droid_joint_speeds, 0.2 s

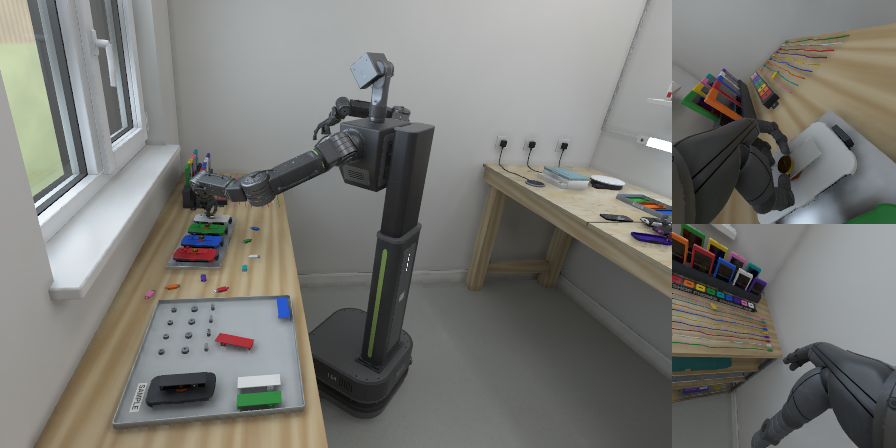R joints 102 72 -91 126 69 -75 56, 481 -266 1082, 0 -1 -100, 100 0 0, 81, tips 13 -11 103, 20 90 104, 5 89 105, -8 34 55, -18 33 50. L joints 44 56 -49 69 96 -57 -52, 562 373 844, -1 0 -100, -68 73 1, 10, tips 7 -23 91, 22 -55 92, 5 -38 60, -9 -34 54, -18 -34 48. Torso joints 736. Base. Camera -651 1342 1525, 48 -77 -42, -82 -56 8

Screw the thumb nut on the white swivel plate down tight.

[0.00, 0.00, 0.00, 0.00, 0.00, 0.00, 0.00, 0.01, 0.000, 0.000, 0.000, 0.000, 0.000, 0.000, 0.000, 0.000, 0.000, 0.000, 0.000, 0.000, 0.000, 0.000, 0.000, 0.00, 0.00, 0.00, 0.00, 0.00, 0.00, 0.00, 0.85, 0.021, -0.005, 0.000, -0.019, 0.006, 0.001, 0.000, 0.000, 0.000, 0.000, 0.000, 0.000, 0.000, 0.000, 0.000, 0.000, 0.000, 0.000, 0.00]
